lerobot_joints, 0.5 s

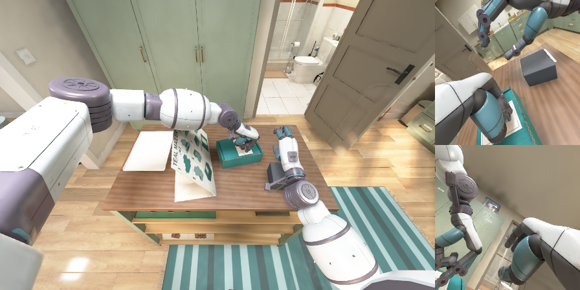R joints -6 31 -10 128 125 28 -103, 592 -259 1059, 89 -3 -45, 45 -2 89, 50, tips 21 23 153, 30 93 154, 6 93 154. L joints 91 20 -108 88 92 -33 -12, 643 -148 941, 0 0 -100, -23 97 0, 0, tips 30 -54 100, 26 -60 154, 8 -54 93. Torso joints 567. Base. Head 0 47. Camera 109 0 1547, 68 0 -73, 0 -100 0
{"right_j1.pos": -5.9, "right_j2.pos": 30.8, "right_j3.pos": -9.9, "right_j4.pos": 127.7, "right_j5.pos": 125.0, "right_j6.pos": 28.1, "right_j7.pos": -103.1, "right_grip.pos": 42, "right_thumb_x.pos": 20.9, "right_thumb_y.pos": 23.1, "right_thumb_z.pos": 153.3, "right_index_x.pos": 29.7, "right_index_y.pos": 93.2, "right_index_z.pos": 154.4, "right_middle_x.pos": 5.5, "right_middle_y.pos": 93.1, "right_middle_z.pos": 154.5, "left_j1.pos": 91.2, "left_j2.pos": 20.3, "left_j3.pos": -108.3, "left_j4.pos": 88.2, "left_j5.pos": 92.2, "left_j6.pos": -32.8, "left_j7.pos": -11.9, "left_grip.pos": 0, "left_thumb_x.pos": 30.0, "left_thumb_y.pos": -54.0, "left_thumb_z.pos": 100.0, "left_index_x.pos": 25.7, "left_index_y.pos": -60.2, "left_index_z.pos": 153.8, "left_middle_x.pos": 8.3, "left_middle_y.pos": -54.2, "left_middle_z.pos": 93.2, "t1.pos": 566.9, "forward.pos": 0.0, "left.pos": 0.0, "turn_left.pos": 0.0, "pan.pos": 0.0, "tilt.pos": 47.0}

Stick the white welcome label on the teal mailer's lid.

{"right_j1.pos": -5.8, "right_j2.pos": 30.8, "right_j3.pos": -10.0, "right_j4.pos": 127.7, "right_j5.pos": 125.0, "right_j6.pos": 28.1, "right_j7.pos": -103.1, "right_grip.pos": 42, "right_thumb_x.pos": 21.1, "right_thumb_y.pos": 23.6, "right_thumb_z.pos": 153.3, "right_index_x.pos": 29.7, "right_index_y.pos": 93.3, "right_index_z.pos": 154.3, "right_middle_x.pos": 5.6, "right_middle_y.pos": 92.4, "right_middle_z.pos": 154.4, "left_j1.pos": 96.4, "left_j2.pos": 23.9, "left_j3.pos": -105.3, "left_j4.pos": 90.4, "left_j5.pos": 98.8, "left_j6.pos": -38.0, "left_j7.pos": -15.6, "left_grip.pos": 0, "left_thumb_x.pos": 29.9, "left_thumb_y.pos": -54.9, "left_thumb_z.pos": 99.9, "left_index_x.pos": 25.6, "left_index_y.pos": -60.0, "left_index_z.pos": 154.1, "left_middle_x.pos": 8.5, "left_middle_y.pos": -54.0, "left_middle_z.pos": 93.4, "t1.pos": 567.0, "forward.pos": 0.0, "left.pos": -0.1, "turn_left.pos": 0.0, "pan.pos": 0.0, "tilt.pos": 47.0}
